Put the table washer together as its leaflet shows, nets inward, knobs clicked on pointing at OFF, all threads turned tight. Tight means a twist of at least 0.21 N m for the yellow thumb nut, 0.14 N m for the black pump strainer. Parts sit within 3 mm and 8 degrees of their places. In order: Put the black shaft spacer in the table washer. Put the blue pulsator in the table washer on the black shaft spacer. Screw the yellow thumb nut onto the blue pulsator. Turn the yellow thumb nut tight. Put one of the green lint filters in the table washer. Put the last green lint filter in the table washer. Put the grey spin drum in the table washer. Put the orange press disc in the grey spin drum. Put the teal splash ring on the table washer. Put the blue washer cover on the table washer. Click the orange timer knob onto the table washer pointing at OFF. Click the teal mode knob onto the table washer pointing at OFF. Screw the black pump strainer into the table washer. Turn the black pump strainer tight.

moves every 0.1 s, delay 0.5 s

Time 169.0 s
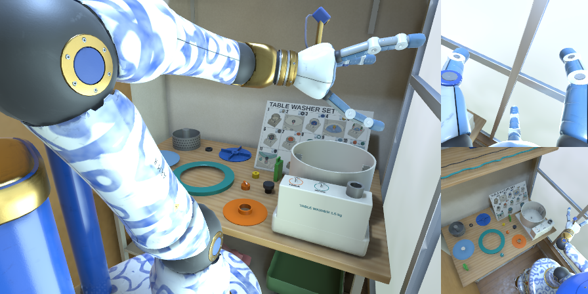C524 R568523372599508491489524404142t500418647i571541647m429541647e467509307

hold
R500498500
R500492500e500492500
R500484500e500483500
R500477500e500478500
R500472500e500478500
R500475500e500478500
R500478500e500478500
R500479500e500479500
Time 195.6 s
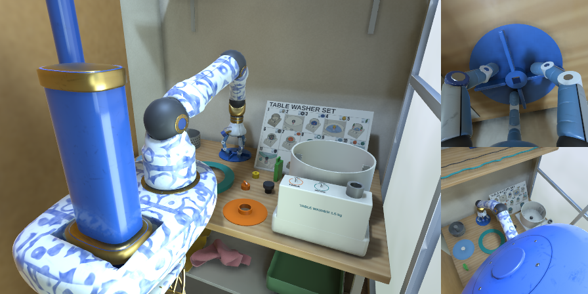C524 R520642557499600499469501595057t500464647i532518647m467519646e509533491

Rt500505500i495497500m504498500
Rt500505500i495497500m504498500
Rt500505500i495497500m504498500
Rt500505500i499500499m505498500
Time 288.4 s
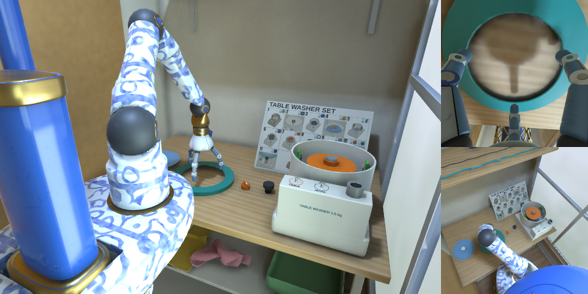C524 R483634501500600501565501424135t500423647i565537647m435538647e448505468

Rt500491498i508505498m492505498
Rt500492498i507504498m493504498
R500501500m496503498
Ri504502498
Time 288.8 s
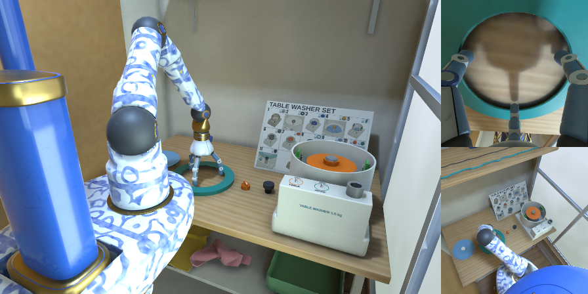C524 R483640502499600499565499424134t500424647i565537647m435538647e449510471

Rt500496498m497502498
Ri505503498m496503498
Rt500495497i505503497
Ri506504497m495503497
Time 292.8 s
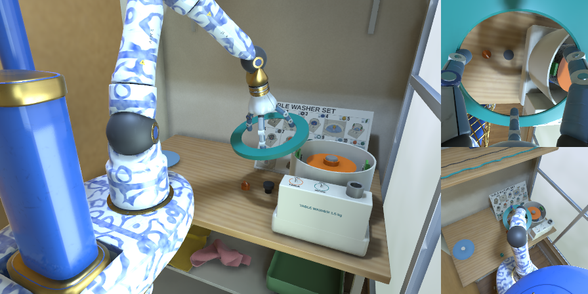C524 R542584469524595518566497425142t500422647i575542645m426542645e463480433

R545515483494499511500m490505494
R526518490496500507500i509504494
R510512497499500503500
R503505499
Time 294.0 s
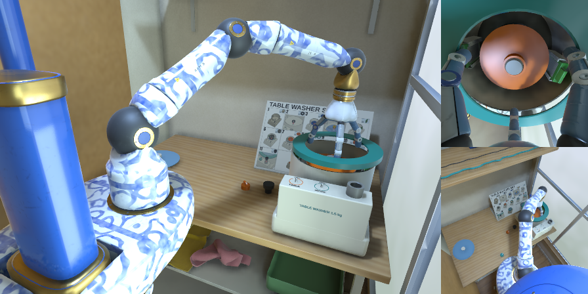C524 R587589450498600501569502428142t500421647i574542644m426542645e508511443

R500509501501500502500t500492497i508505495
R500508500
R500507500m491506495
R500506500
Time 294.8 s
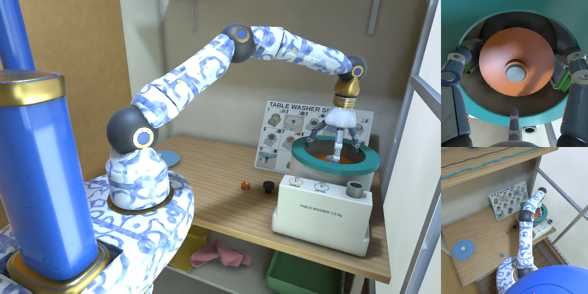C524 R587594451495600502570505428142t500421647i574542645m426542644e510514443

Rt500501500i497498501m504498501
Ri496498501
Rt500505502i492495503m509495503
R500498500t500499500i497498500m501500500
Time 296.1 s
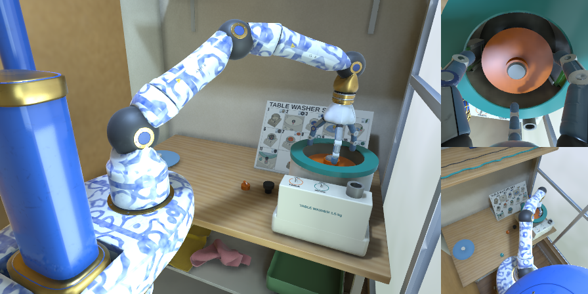C524 R586590452498600503570504429129t500427647i563536647m438536648e507510443

R442510528507497493500t500507500i490494500m510494500
R444515529506497497500t500508500i490494500m510494500
R446517529505496499500t500508500i490494500m510494500
R447519530504496502500t500508500i489494500m510494500
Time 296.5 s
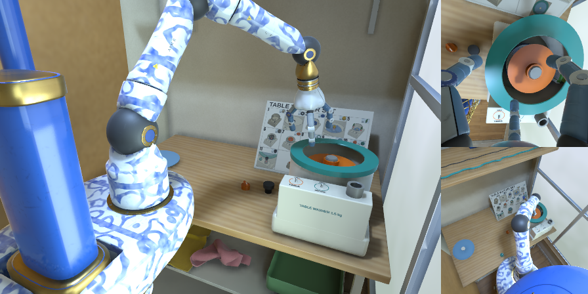C524 R568579461525595518572495430104t500439647i552530647m449530647e479487438

R446520530503496505500t500510500i495498500m505497500
R447520530502496506500t500512500i495497500m505498500
R448520530501495507500t500512500
R447520530501495507500t500501500i495497499m505497499
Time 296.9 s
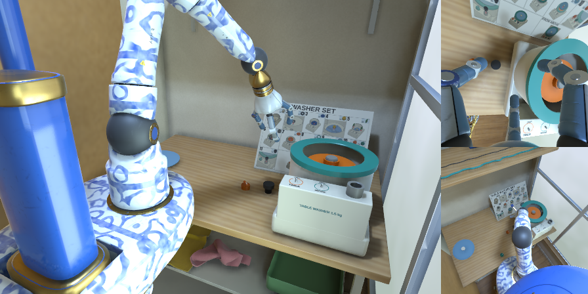C524 R543583473536589529573493433081t500446647i540523647m460523647e463478426

R447520530500495508500t500505499i489494497m510494497
R447520530500496508500t500501500i499500500m500499500
R448520530499496507500t500508499i495497499m505497499
R448520531499496507500t500502500i505503501m495503501
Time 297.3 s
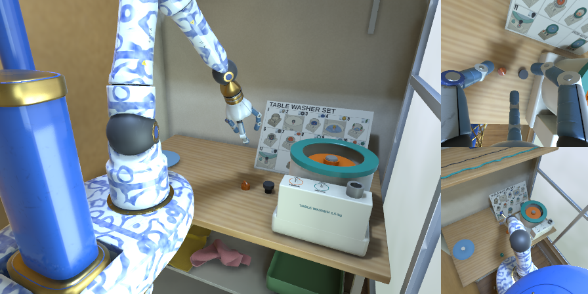C524 R521591486530589535577499436061t500458647i532519647m469518647e458478427

R447520531499495507500
R447520531500496506500
R447520530500496505500
R447520531500496505500
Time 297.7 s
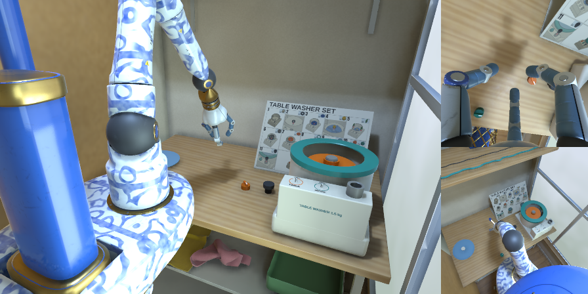C524 R498600499519591537581507441045t500464646i524514645m476514645e455480434

R448520531500496505500
R448520531500496505500
R447520530501496504500
R450518529501496504500
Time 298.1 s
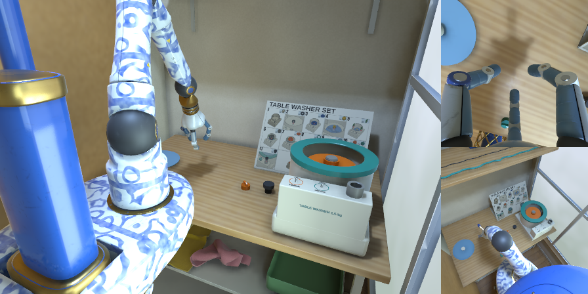C524 R476609512509593536583513446049t500467646i528517646m472516646e448486445

R455517526501497503500
R468512520501498502500
R479507513501498502500
R491502506
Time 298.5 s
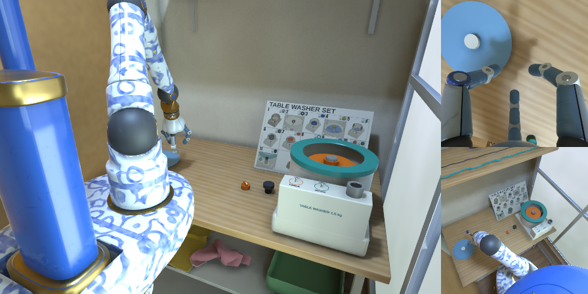C524 R453618525501594535585518450051t500467646i529517646m471517646e439494456

hold
hold
hold
R500502502497500500500
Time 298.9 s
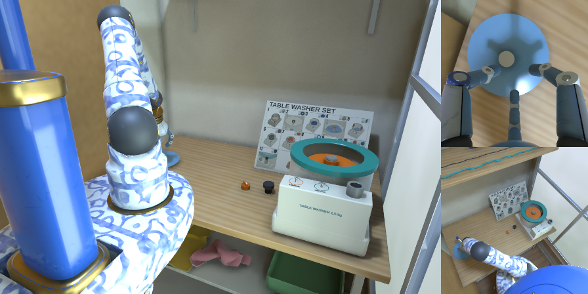C524 R435626535496594535586521454051t500466646i529517646m471517646e429503462

R499505505493500499500
R497508510487500498500
R497511513482500498500
R498513514480500497500
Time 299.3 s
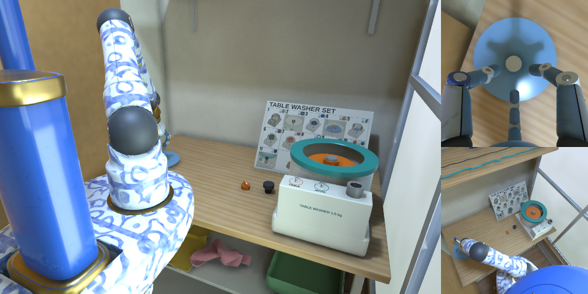C524 R432627537495593536587522455051t500466646i529517646m471517646e429504463

R499514512482500497500
R499516507488500498500
R499517504494500499500
R500516502497500500500
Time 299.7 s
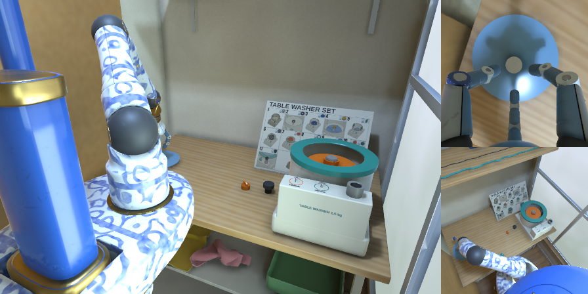C524 R432628539496596526587517453051t500466646i529517646m471517646e422510465

R500513501t500502500i498499500m502499500
R500507500t500504500i497498500m504498500
R500502500501500500500
Rt500504500i497498500m504498500
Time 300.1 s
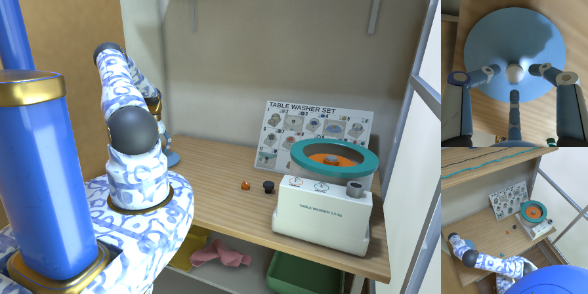C524 R431635543500600501587501451051t500466646i529517646m471517646e418528474

Rt500504500i497498500m504498500
Ri497498500m503498500
Rt500504500i497498500m503498500
Rt500504500i497498500m503498500
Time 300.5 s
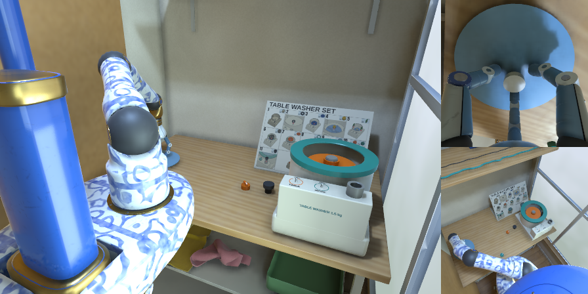C524 R431640543500600498587499451048t500468646i528516646m472516646e419533476

Ri497498501m503498501
Rt500504500i497498500m503498500
Rt500504500i496498500m499500500
R500501500t500499500i496497500m499500500
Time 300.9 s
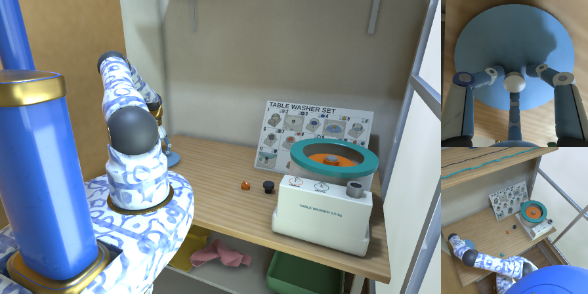C524 R431640543500600499587499451039t500473646i525514646m477514646e419533476

Ri496498500
Rt500505498i495497497m507495497
Rt500513495i488493493m515492493
Rt500518493i481489489m522488489
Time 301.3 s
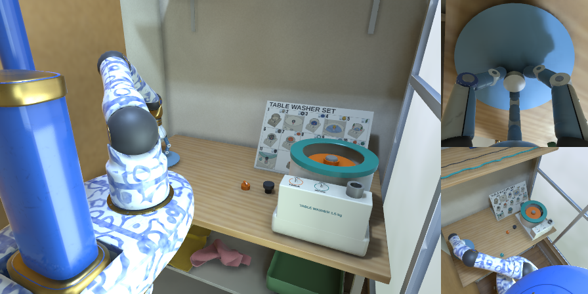C524 R431640543500600499587499451031t500477646i521512647m479513647e419533476

hold
hold
R500492500
R502482498501500500500m519487490
R511469493506500500500e497468485
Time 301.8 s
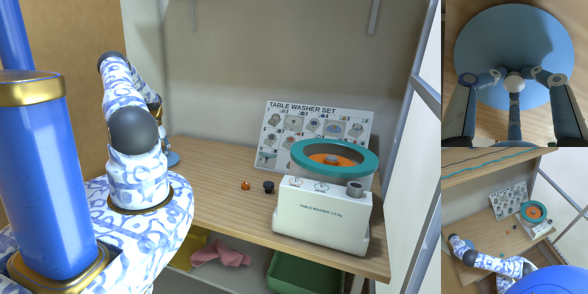C524 R431640543500600499587499451028t500478646i518510646m480512646e419533476

R522461486510500500500
R535460477514499499500
R545465470516499498500
R551471466514500497500
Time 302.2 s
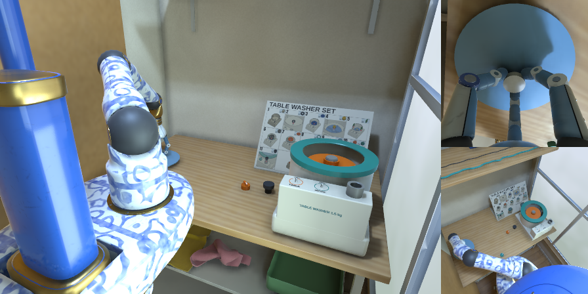C524 R431638543500600499587499451027t500479646i518510645m480512646e419532476

R554474465510500497500
R554476466506500496500
R554476466503500496500
R554477467501500495500
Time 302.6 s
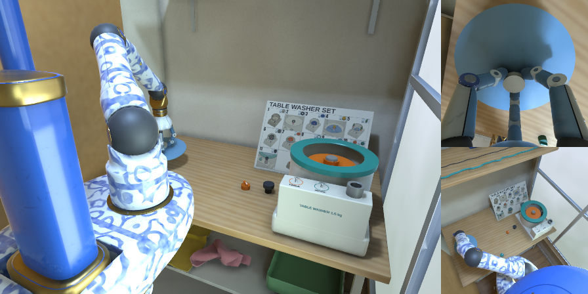C524 R442623537500599516587508452026t500479646i517510645m480512646e421514467

R554477467500500495500
R554477467499500495500
R555477467498501495500
R555477468498501495500
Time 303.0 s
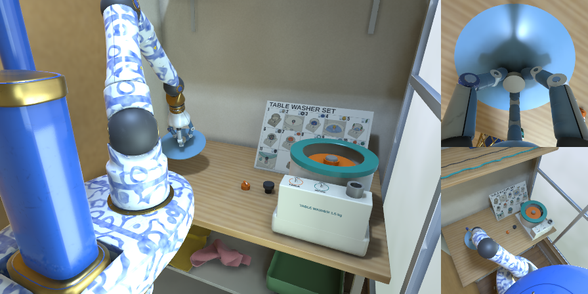C524 R465612523504595530588511454026t500479646i517510645m480512646e436494455

R555477468497501495500t500515493i482491490
R555477468497501495500
R555477468496501495500
R556477468496501495500e510497494
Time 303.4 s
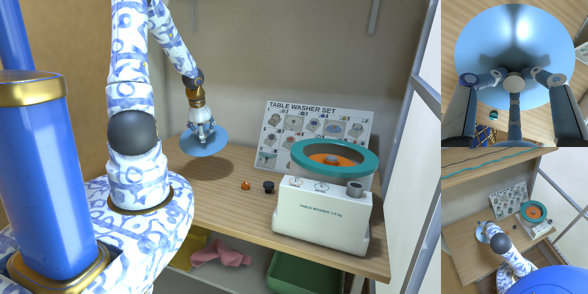C524 R487602509510594531589506454026t500479646i517510645m480512646e447485444

R556477468495501495500
R555478468495500496500
R556479468495500496500
R557481468495501497500
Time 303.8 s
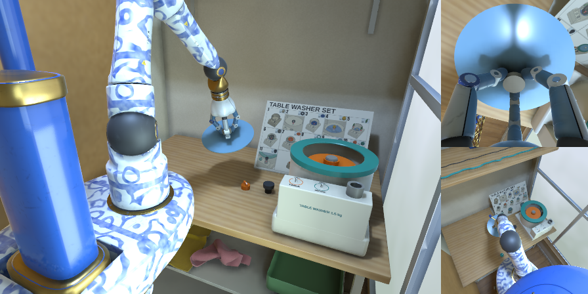C524 R510592495517594528588499453026t500479646i517510645m480512646e453481435

R557484468494501499500
R558488468494500501500
R560492468494500503500
R561497468493500506500
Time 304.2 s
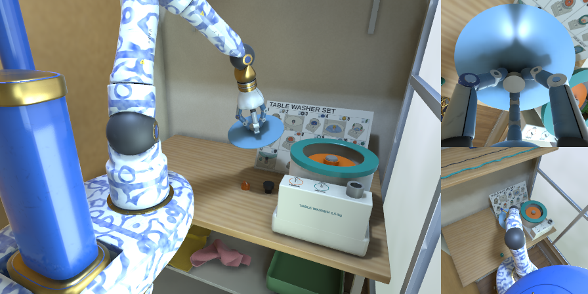C524 R533583481522595523588491453026t500479646i517510645m480512646e458480433

R560502470492499509500
R556511473491499512500
R549519476492499513500
R533521484495499509500
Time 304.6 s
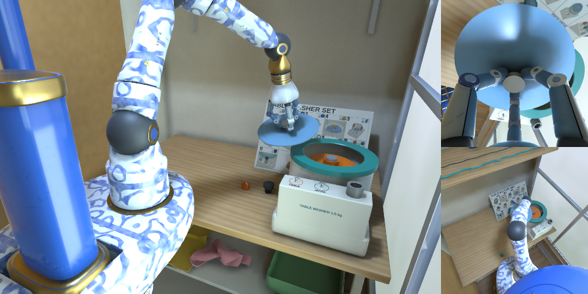C524 R557577467521597515588487454026t500479646i517510645m480512646e469483437

R516518492497500504500
R504509498499500501500
hold
hold
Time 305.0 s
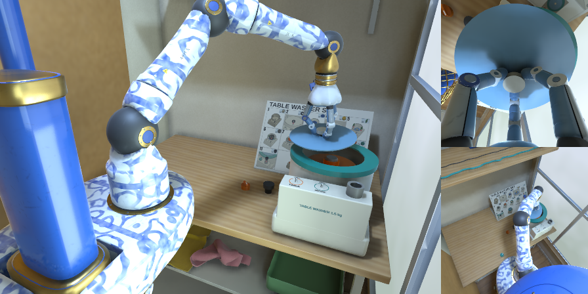C524 R581580454505600503590496456026t500479646i517510645m480512646e494498444

hold
R500503501500500500500
R501507501499500501500t501516492i483491491
R502508500
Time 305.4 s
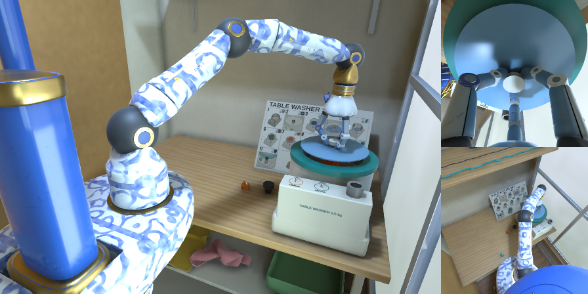C524 R587586451498600499590501457026t500479646i517510645m480512646e508511443

R501507500
R500506500
R499505501t500512495i487493494m515490493
Rt500504498i495498498m505497498
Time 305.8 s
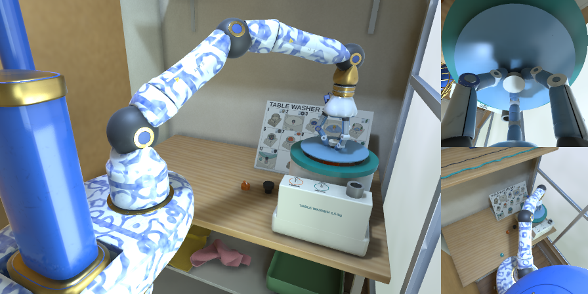C524 R587587451498600499590501457026t500479646i517510645m480512646e508511443

Rt500499500i501500500m500501500
R500500499t500499500i501501500m499501500
Rt500499500i502501500m499501500
Rt500498500i502501500m498501500
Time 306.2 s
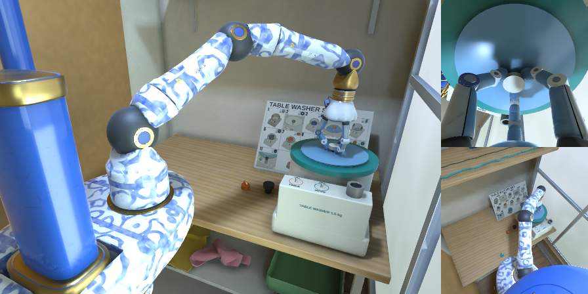C524 R587590451498600498590501457027t500479646i517510645m480512646e509513444

Rt500494500i506503500m495503500
Rt500491500i509505500m492504500
Rt500491500i510505501m492504500
Rt500496500i508504501m493503500
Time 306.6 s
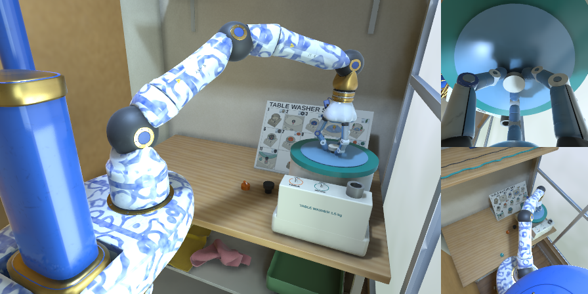C524 R587591451498600498590501457030t500477646i519511646m479513646e509513444

R500501500i506503501
Rm501499500
Ri504502502m503498501
Ri504502502m504498501
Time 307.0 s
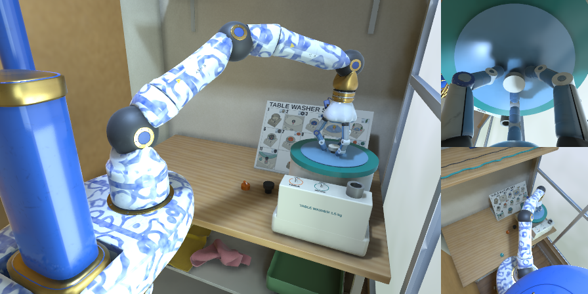C524 R587591451498600498590501457043t500471646i524514645m474516646e509513444

hold
R500497501i503502502m503499500
R500489501m502499500
R494478503502499498500i499500501
R483468506504498493500i496498499e469468501
R466472512507496487500m499500500e445451501
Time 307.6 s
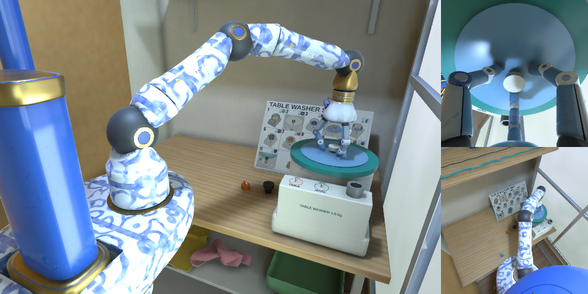C524 R587591451498600498590501457049t500468646i529516646m471517647e509513444

R449486519510494482500
R439501523510493481500
R436511523508492484500
R440520523505492489500
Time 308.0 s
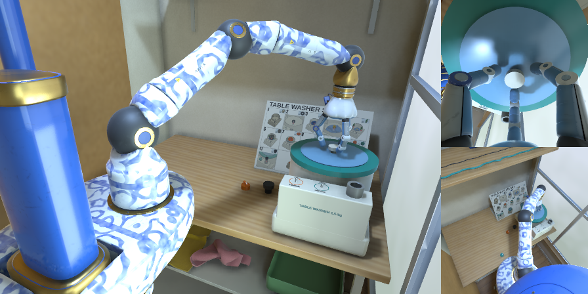C524 R587586452499600499590501457050t500468646i531518648m473516647e507510443

R444529522503492493500
R450537521501492497500
R457545520498492501500
R463551519495491505500
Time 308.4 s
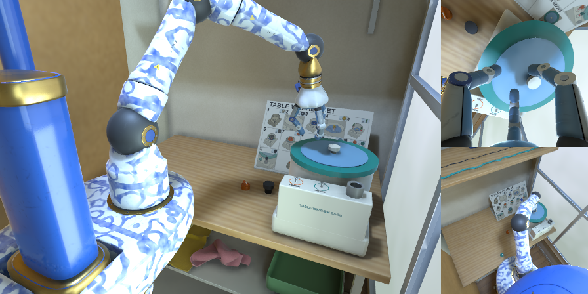C524 R569579460522597513592484463047t500468646i528516647m473516647e480488439

R467554519494491508500
R470553518493492510500
R473550517492492511500
R477542514492493510500
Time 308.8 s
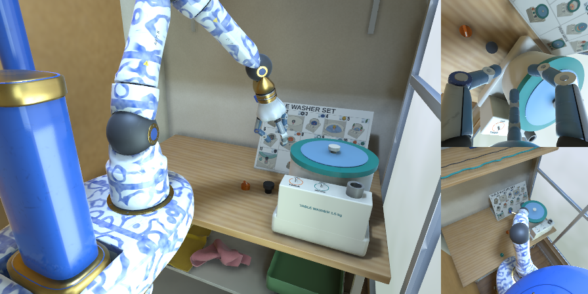C524 R545591469532592522593474473047t500468646i528516647m472516647e467481432

R484529509494495507500
R492515505497497504500
R497505502
hold
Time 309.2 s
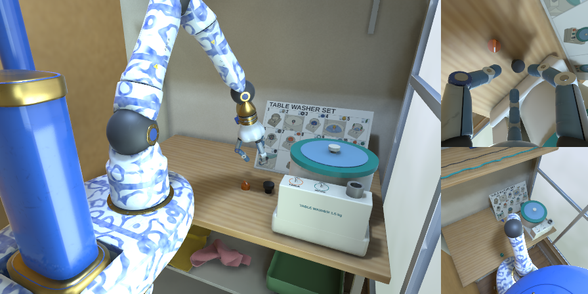C524 R530613477521596517597481487047t500468646i528516647m472516647e472488444

hold
hold
hold
hold
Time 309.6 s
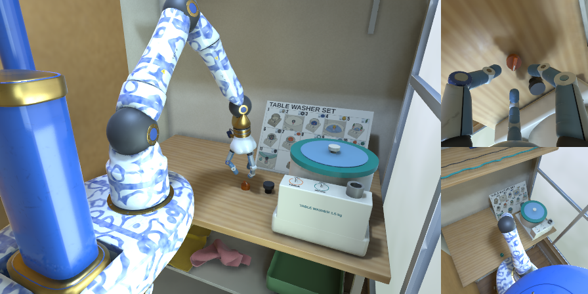C524 R523626481509599509600491496047t500468646i528516647m472516647e475497455

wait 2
R502505501498500502500
R503511503496500504500
R504519505494500506500
R504523504493500506500
R503522503495500505500e507525519
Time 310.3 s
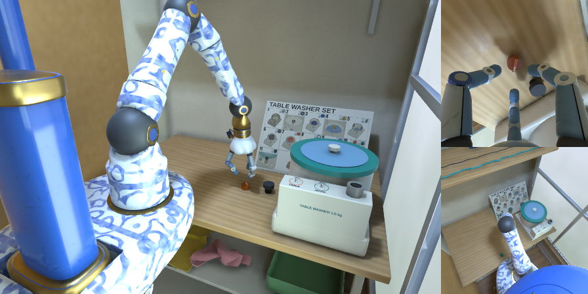C524 R523626481509599509600492496047t500468646i528516647m472516647e475497455

R501519501
R501515500
R500512500500500500500t500502501i497498500m503498500
R500507500t500504501i495497500m505497500
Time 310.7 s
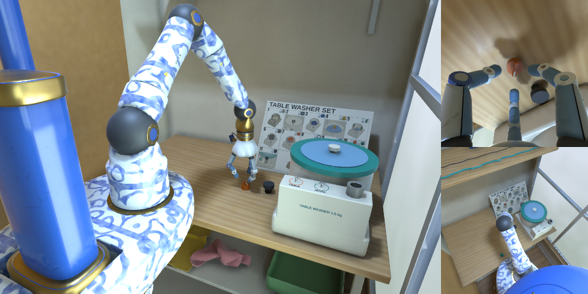C524 R524632482502600503600498496047t500468646i528516647m472516647e477502460

R500502500
Rt500506500i495497500m505497500
Rt500506500i495497500m505497500
R500500500t500506500i495497500m505497500
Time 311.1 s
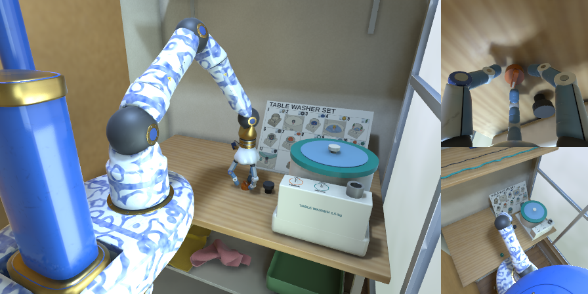C524 R524640483499600499600501496047t500468646i528516647m472516647e480510466

Rt500506500i495497500m505497500
Rt500508496i490494495m510494495
Rt500524487i471483480m529483480
Rt500536475i457475460m543476460
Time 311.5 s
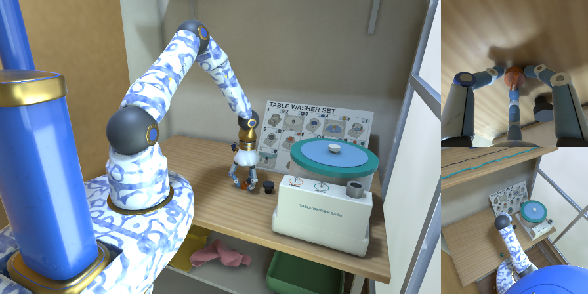C524 R524641483499600499600501496035t500474647i522513647m478512647e480512466

Rt500540471i455474454m545475454
R500495500t500539472m544475456
R500488500500499500500t500538473
R501476499502494497500
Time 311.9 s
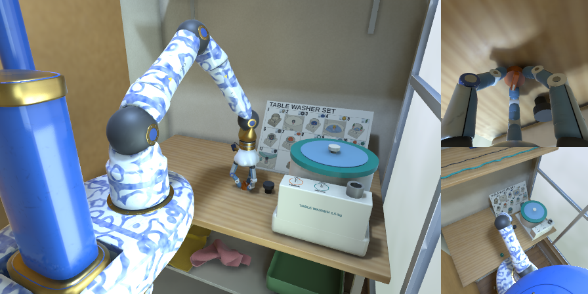C524 R524641483499600499600501496028t500477647i520511647m481511647e480511466

R502462497506484493500i456472455m544475456
R503456494508472489500
R504459492507462485500
R505465492505455483500
